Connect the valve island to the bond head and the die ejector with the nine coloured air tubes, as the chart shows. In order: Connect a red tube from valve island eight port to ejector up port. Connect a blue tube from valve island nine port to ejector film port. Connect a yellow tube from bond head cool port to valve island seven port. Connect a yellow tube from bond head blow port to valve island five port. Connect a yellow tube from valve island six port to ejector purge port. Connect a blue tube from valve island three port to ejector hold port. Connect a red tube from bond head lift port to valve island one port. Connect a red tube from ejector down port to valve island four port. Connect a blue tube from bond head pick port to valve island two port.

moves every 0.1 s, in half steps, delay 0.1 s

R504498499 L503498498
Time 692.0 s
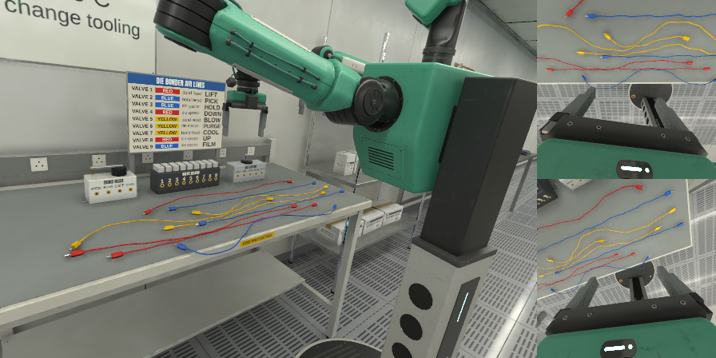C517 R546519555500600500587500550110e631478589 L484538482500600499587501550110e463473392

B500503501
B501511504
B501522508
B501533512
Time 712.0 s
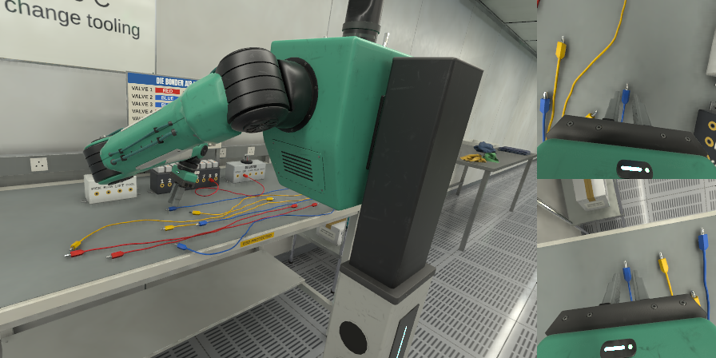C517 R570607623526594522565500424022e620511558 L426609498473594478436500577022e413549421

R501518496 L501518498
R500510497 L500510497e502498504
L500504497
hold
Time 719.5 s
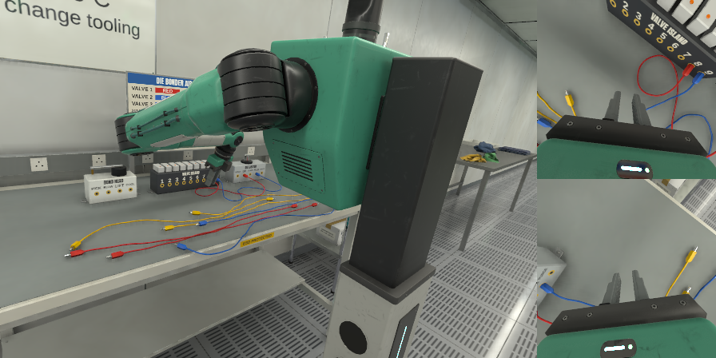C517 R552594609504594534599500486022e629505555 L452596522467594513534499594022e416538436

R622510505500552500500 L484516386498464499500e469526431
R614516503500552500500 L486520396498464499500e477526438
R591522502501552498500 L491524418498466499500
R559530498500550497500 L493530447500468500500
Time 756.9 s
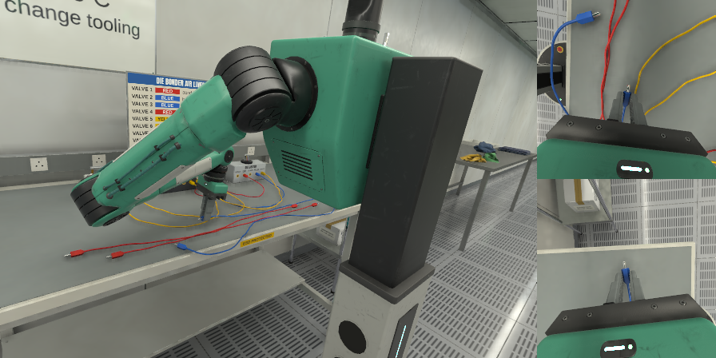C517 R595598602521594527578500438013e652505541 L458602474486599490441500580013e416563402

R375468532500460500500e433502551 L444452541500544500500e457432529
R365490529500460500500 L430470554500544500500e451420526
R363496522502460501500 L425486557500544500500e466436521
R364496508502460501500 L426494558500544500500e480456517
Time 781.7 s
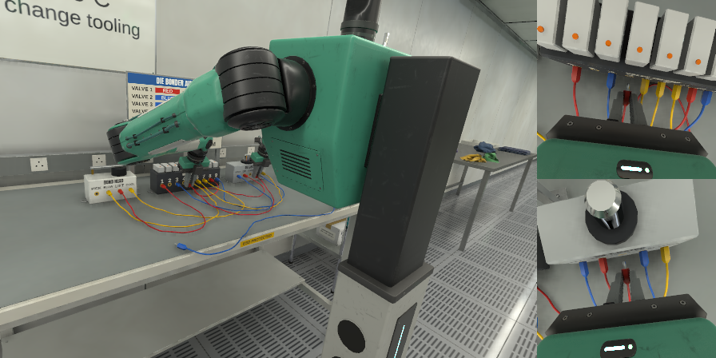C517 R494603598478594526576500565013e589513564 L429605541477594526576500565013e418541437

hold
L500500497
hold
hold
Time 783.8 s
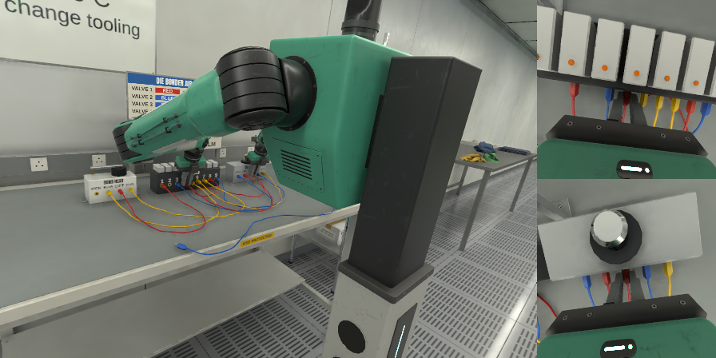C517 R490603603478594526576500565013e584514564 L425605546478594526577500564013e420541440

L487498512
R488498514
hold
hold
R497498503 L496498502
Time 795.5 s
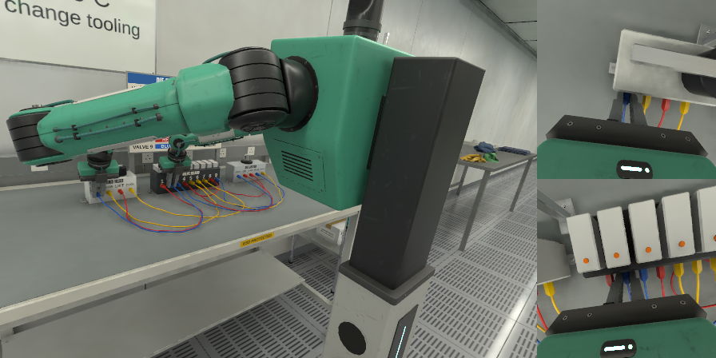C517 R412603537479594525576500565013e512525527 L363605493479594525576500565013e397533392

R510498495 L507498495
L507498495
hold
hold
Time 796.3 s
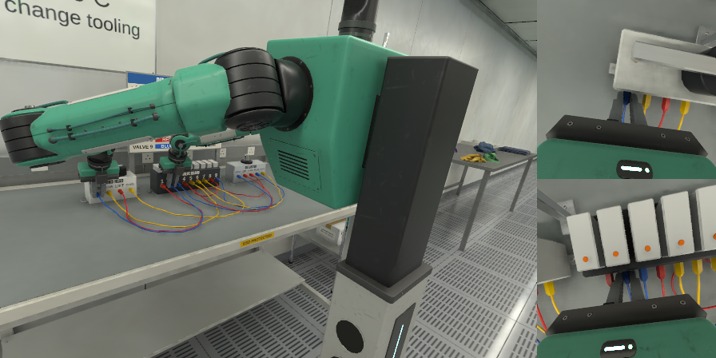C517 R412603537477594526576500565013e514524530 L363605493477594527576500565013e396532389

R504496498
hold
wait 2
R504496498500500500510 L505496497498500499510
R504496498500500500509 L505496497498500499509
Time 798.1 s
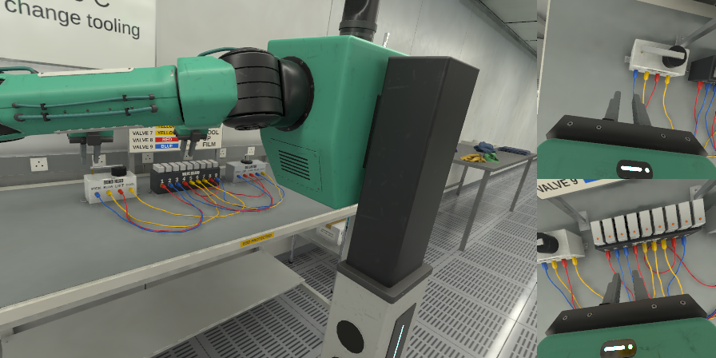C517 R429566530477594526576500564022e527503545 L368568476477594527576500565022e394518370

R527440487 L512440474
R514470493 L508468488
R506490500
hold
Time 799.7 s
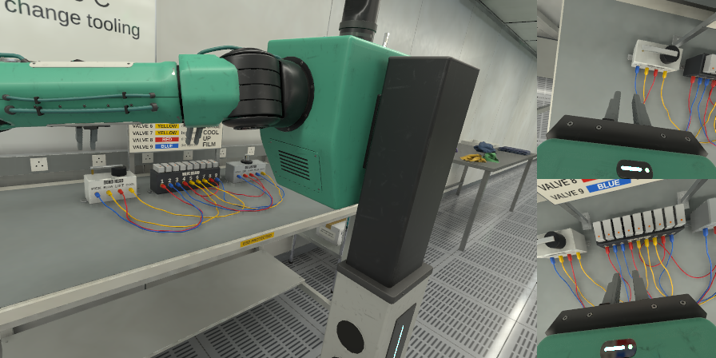C517 R433556528478594526576500564022e531495548 L369558471477594526576500565022e394513364

done
